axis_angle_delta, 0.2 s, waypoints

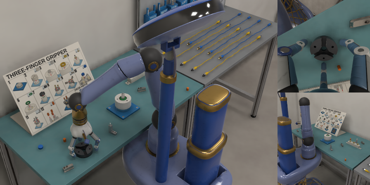R 246 317 28, 0 0 -100, 81 58 0, 96, tips 0 -56 147, 48 28 147, -48 28 147. Base. Camera -679 967 1170, 54 -58 -61, -73 -68 1

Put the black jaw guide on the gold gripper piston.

position: 0.0 0.0 -0.8; rotation: 0.89 -0.43 0.16 0.1; gripper: 9.6; thumb: 0.0 -0.1 0.0; index: 0.0 0.0 0.0; middle: 0.0 -0.1 0.0
base: 0.0 0.0 0.0
